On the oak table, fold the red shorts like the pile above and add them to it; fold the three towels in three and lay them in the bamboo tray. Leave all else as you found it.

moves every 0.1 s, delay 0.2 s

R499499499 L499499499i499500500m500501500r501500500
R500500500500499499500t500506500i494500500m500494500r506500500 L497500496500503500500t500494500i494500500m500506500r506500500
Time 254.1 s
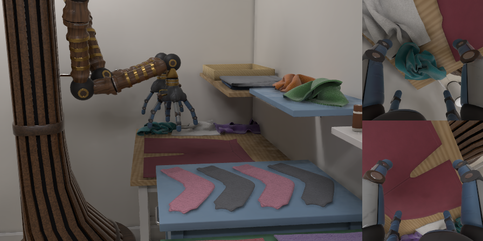C512 R489600718500600500474500596196t500390679i609500679m500609679r391500679e389555701 L472603817500600500526500404195t500610679i610500679m500390679r390500679e403549740

R502500501500498498500t500512500i489500500m500489500r511500500 L494501490500507500500t500488500i488500500m500512500r512500500
R503500502500497498500t500511500i489500500m500489500r511500500 L490502484500511500500t500489500i488500500m500512500r512500500
R503500502500496497500t500509500i489500500m500489500r511500500 L489502479500514500500t500491500i489500500m500511500r511500500
R504501502501496497500t500506500i489500500m500489500r511500500 L488503477500515500500t500494500i489500500m500511500r511500500
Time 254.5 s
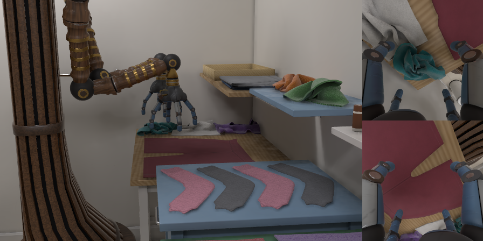C512 R490600718501600500472501596182t500399679i601500679m500601679r399500679e389556701 L470603814500600500519500402182t500601679i601500679m500399679r399500679e401550739

R505501503501496497500t500505500i489500500m500489500r511500500 L487504477500516500500t500495500i489500500m500511500r511500500e479500488
R506501503500496496500t500505500i489500500m500489500r511500500 L487504477500516500500t500494500i489500500m500511500r511500500e479500490
R505501503500496496500t500507500i489500500m500489500r511500500 L487503477499515501500t500493500i489500500m500511500r511500500e481499490
R504500502500496497500t500508500i489500500m500489500r511500500 L488502480499514501500t500492500i489500500m500511500r511500500e485497489
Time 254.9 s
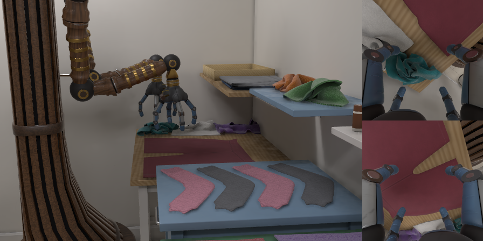C512 R493601720507600500465502594158t500409679i586500679m500586679r414500679e390557698 L464605803501600501492501400157t500591679i586500679m500414679r414500679e388551733

R503500502500497497500t500508500i489500500m500489500r511500500 L490502483500512500500t500492500i488500500m500511500r511500500e487497490
R502500501501498498500t500508500i489500500m500489500r511500500 L494502489500508500500t500491500i488500500m500512500r512500500
Rt500509500i489500500m500489500r511500500 L497501495t500491500i488500500m500512500r512500500
Rt500509500i488500500m500488500r512500500 Lt500491500i488500500m500512500r512500500
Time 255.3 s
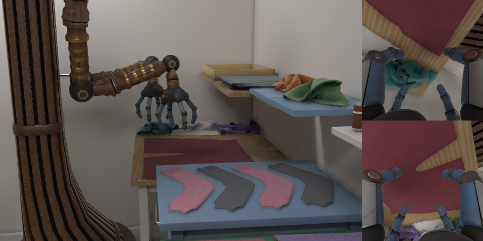C512 R495601721510599501461503592135t500419679i573500679m500573679r427500679e389557697 L461606796501600500475501403134t500581679i572500679m500428679r428500679e381550729

Rt500509500i488500500m500488500r512500500 Lt500491500i488500500m500512500r512500500
Rt500509500i488500500m500488500r512500500 L499499500t500490500i488500500m500512500r512500500
Rt500511500i487500500m500487500r513500500 Lt500488500i488500500m500512500r512500500
Rt500512500i487500500m500487500r513500500 Lt500488500i487500500m500513500r513500500
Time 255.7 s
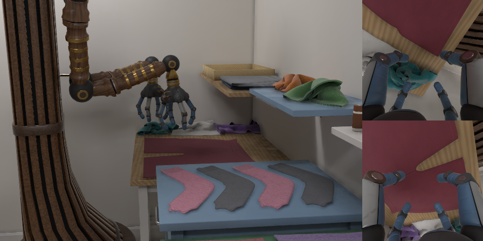C512 R495601721510599501461503592110t500430679i559500679m500559679r441500679e389557697 L460607796500600500474500403107t500569679i558500679m500442679r442500679e381550729

R498499499t500512500i487500500m500487500r513500500 L498498499t500488500i487500500m500513500r513500500
Rt500513500i488500500m500488500r512500500 Lt500487500i487500500m500513500r513500500
Rt500513499i494500499m500494499r506500499 Lt500487500i488500500m500512500r512500500
Rt500513499i496500499m500496499r504500499 Lt500487500i494500500m500506500r506500500
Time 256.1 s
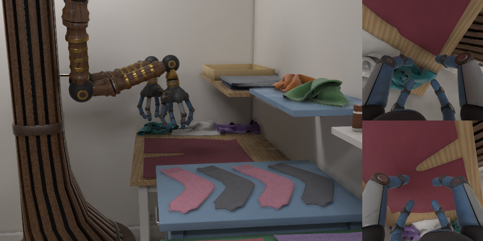C512 R495601721510599501461503592079t500445679i544500679m500544679r456500679e389557697 L460606795500600500475500403077t500554679i543500679m500457679r457500679e381549729

Rt500503499i494500498m500494498r506500498 Lt500487500i496500500m500504500r505500500
Rt500500501i500500501m500500501r500500501 Lt500496499i493500498m500507498r507500498
Rt500504500i500500501m500500501r500500501 Lt500489495i481500492m500519492r519500492
Rt500504501 Lt500496500i500500499m500501500r499500500
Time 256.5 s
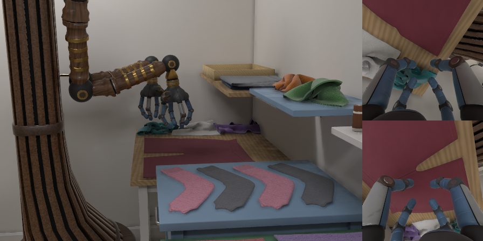C512 R495601721510599501461503592064t500455678i539500678m500539678r461500678e389557697 L460606795500600500475500403056t500539679i536500679m500464679r464500679e381549729

Rt500505500 L501499499t500492498i494500497m500506497r506500497
L504497498500501499500t500504502i510500504m500490504r490500504
L507496498500502499500t500502501
L510494497499503498500e502504508
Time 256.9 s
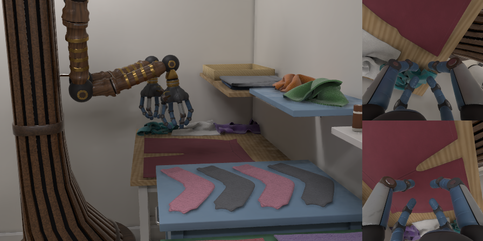C512 R495601721510599501461503592061t500459679i540500679m500540679r460500679e389557697 L461606795501600500474500403040t500532677i528500676m500473676r472500676e381550729

L514492495499504497500e502505510
L517490494499504496500e502504510
L519489492499505496500e503504511
L520487490499507496500e504505512
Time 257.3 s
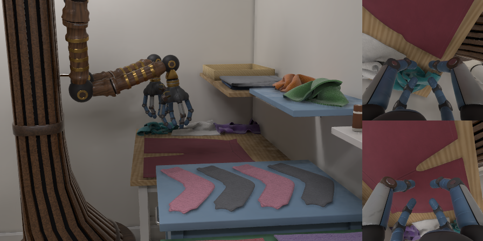C512 R495601721510599501461503592061t500460679i540500679m500540679r460500679e389557697 L468603793504600499469500405050t500535679i534500679m500466679r466500679e382551732

L521486489499508495500e504506514
L522486486499508495500e503506515
L522485483498509495500e504506517
L521485481498511495500e504506518
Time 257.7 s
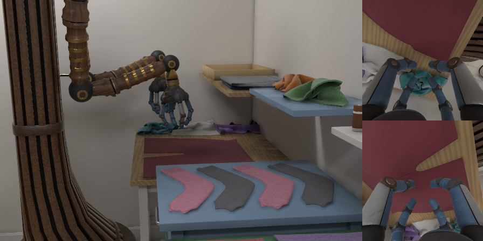C512 R495601721510599501461503592061t500460679i540500679m500540679r460500679e389557697 L477597788510599497458501409050t500535679i534500679m500466679r465500679e384553738

L518486480498512496500e503506519
L516487477498513496500e502506520
L513488476499513497500e501507522
L509490477500515497500e501507523
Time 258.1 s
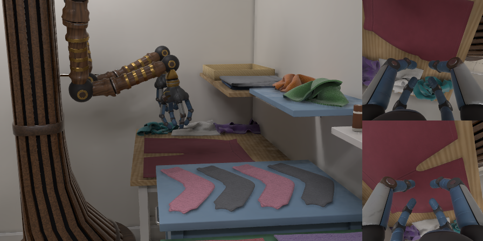C512 R495601721510599501461503592061t500460679i540500679m500540679r460500679e389557697 L486591779515599492443502418050t500535679i534500679m500466679r465500679e385556747

L506492481500516497500e501506524
L504494485501517498500e501505525
L502496492503519498500e500505527
L500499499504521498500e499505528
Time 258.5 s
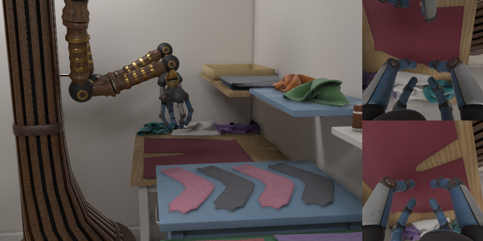C512 R495601721510599501461503592061t500460679i540500679m500540679r460500679e389557697 L490587770515598491425505434050t500535679i534500679m500466679r465500679e385559757

L498501505505521498500
L496503509506520498500e495504525
L494505511506520498500e493504527
L492507513506520499500e491503524
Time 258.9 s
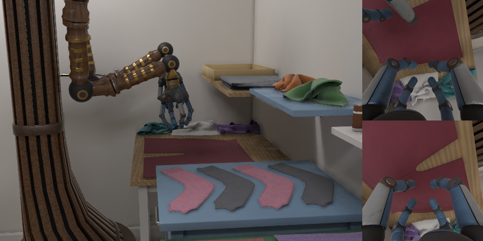C512 R495601721510599501461503592061t500460679i540500679m500540679r460500679e389557697 L489588771515599494409512461050t500535679i534500679m500466679r465500679e384561769

L491508511505519499500
L488510511505519500500
L486512509505519501500
L485513507505518502500e487501514
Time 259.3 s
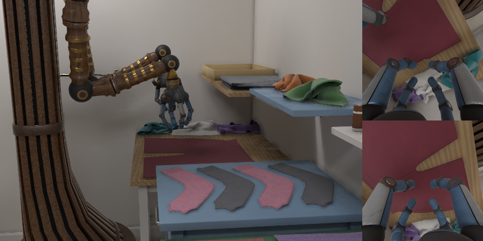C512 R495601721510599501461503592061t500460679i540500679m500540679r460500679e389557697 L486592777515599498401515491050t500535679i534500679m500466679r465500679e379562779

L483513506504517502500e486501511
L479515505504519503500e484500511
L478515503503517503500e484500510
L480514501502516503500e485500508
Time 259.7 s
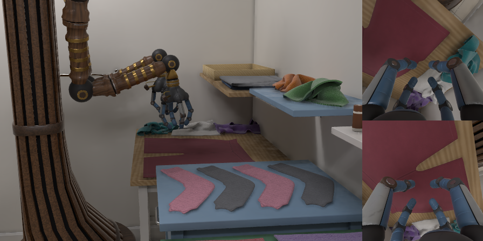C512 R495601721510599501461503592061t500460679i540500679m500540679r460500679e389557697 L478598780512599501402511519050t500535679i534500679m500466679r465500679e372562786

L480514500502515504500e486499507
L480513498501514504500e486499505
L480512497500512503500e486499504
L480512497500511503500e486499503
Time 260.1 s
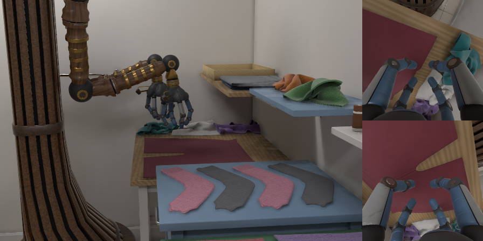C512 R495601721510599501461503592061t500460679i540500679m500540679r460500679e389557697 L470604780507600502409506541050t500535679i534500679m500466679r465500679e365562790

L481511496500511503500e488499502
L483509496500509503500e490499501
L486508496500508502500e491499500
L487507496500507502500e492499500
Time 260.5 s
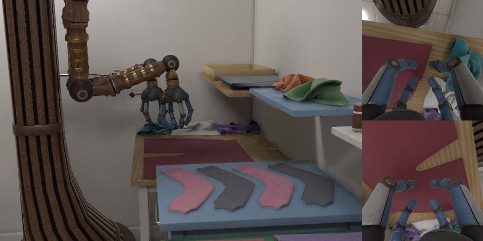C512 R495601721510599501461503592061t500460679i540500679m500540679r460500679e389557697 L461609779503600501417502555050t500535679i534500679m500466679r465500679e358561791

L488506496499505502500e494500500
L491503497499504502500e496500500
L494502497500503501500e498500499
L497501498500502500500
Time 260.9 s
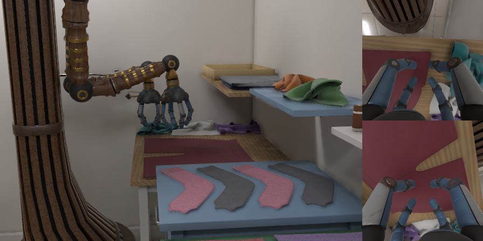C512 R495601721510599501461503592061t500460679i540500679m500540679r460500679e389557697 L457612778501600500421501562050t500535679i534500679m500466679r465500679e355561791

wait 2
L499500499
hold
R501500500499499499500
R503500501499499498500
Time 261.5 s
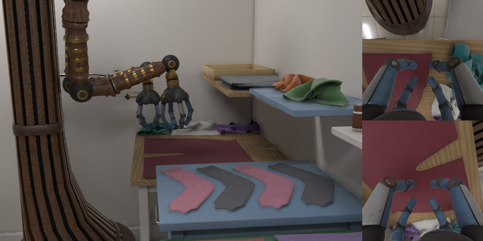C512 R495601721510599501461503592061t500460679i540500679m500540679r460500679e389557697 L456613777500600500423500564050t500535679i534500679m500466679r465500679e354561791

R505499501500499498500e504502493
R506499502500499497500e506503490
R507500503499498496500e506504488
R508500503499498496500e508504487
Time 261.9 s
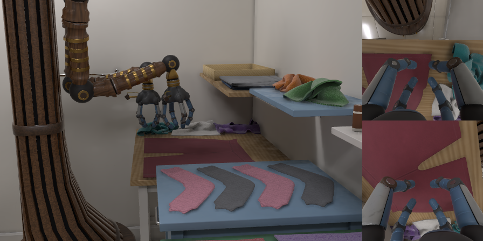C512 R497601722513599500459505591061t500460679i540500679m500540679r460500679e391558694 L456613777500600500423500564050t500535679i534500679m500466679r465500679e354561791

R510499504499498496500e510504485
R511499505499497495500e511505483
R511500506499496494500e511505481
R512499507499496494500e513504480
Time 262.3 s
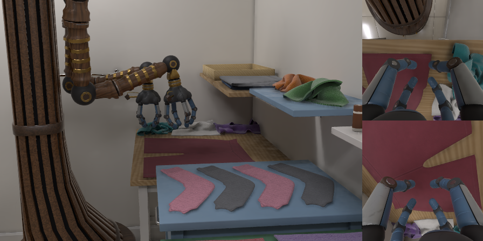C512 R502601724520598498456510589061t500460679i540500679m500540679r460500679e395560687 L456613777500600500423500564050t500535679i534500679m500466679r465500679e354561791

R512499508499496494500e515504479
R512500509499496493500e516504478
R512500510500496493500e517503477
R513500511500495493500e520501477
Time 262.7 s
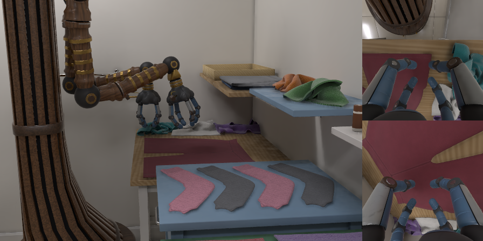C512 R508602728529596497452517586061t500460679i540500679m500540679r460500679e401562678 L456613777500600500423500564050t500535679i534500679m500466679r465500679e354561791

R513500511500495493500e522500477
R512500512500495493500e523500477
R511501513500494493500e524499477
R510501514500493493500e526497477
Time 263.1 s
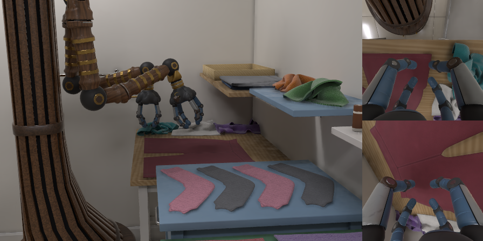C512 R514602733539592498448523583061t500460679i540500679m500540679r460500679e410562667 L456613777500600500423500564050t500535679i534500679m500466679r465500679e354561791

R510502513500494494500e527495477
R509503513500494494500e528494478
R508503513500493494500e529493479
R508503512500493494500e530492479
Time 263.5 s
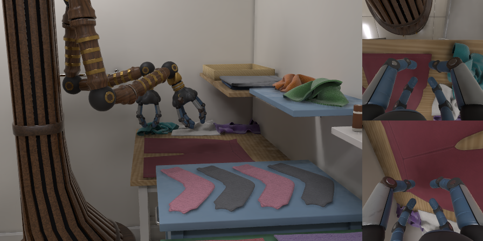C512 R519603739548588501444530577061t500460679i540500679m500540679r460500679e422560658 L456613777500600500423500564050t500535679i534500679m500466679r465500679e354561791

R507503511501494495500e531490480
R507504510501494495500e531488482
R507505509500494495500e531487483
R507504508500494496500e531486485
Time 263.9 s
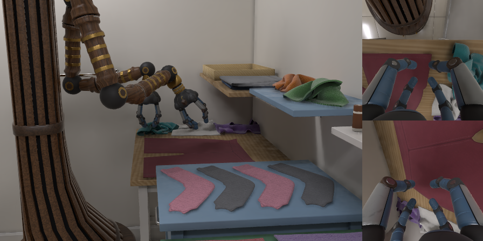C512 R523605744555584505439535571061t500460679i540500679m500540679r460500679e435556649 L456613777500600500423500564050t500535679i534500679m500466679r465500679e354561791

R507504507500494497500e530485487
R506504506500494497500e530484488 L499499500
R507504505500494497500e529483489
R507504504500495497500e528483491
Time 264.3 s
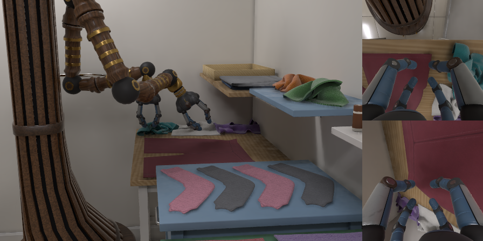C512 R526607748559580509436539566061t500460679i540500679m500540679r460500679e449549644 L456613777500600500423500564050t500535679i534500679m500466679r465500679e354561792

R507504503500495497500e527483492
R507503502500495498500e526483494
R507503501500496498500e524483495
R507502501500497498500e522483497
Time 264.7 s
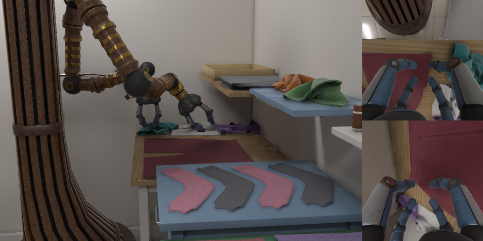C512 R530609750562578513433543561061t500460679i540500679m500540679r460500679e460542640 L456613777500600500423500564050t500535679i534500679m500466679r465500679e354561792

R507501500500497498500e521484498
R507501500500497499500e519485498
R506501500499497499500e517486500
R506500500e515487500
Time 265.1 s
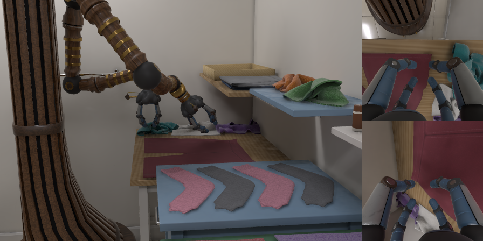C512 R534610750563576516432545558061t500460679i540500679m500540679r460500679e469535639 L456613777500600500423500564050t500535679i534500679m500466679r465500679e354561792

R505500500500498499500e513489500
R505500499500498499500e511490500
R504499499500499499500e509492500
R502499499e507494501
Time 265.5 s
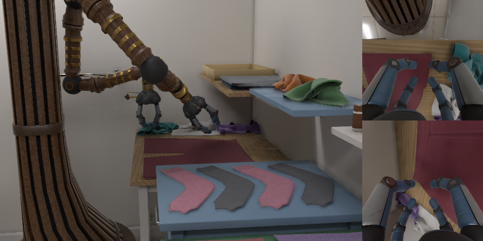C512 R536610750564575517431547555061t500460679i540500679m500540679r460500679e475531639 L456613777500600500423500564050t500535679i534500679m500466679r465500679e354561792

R501499499500499500500
hold
R500499500
hold
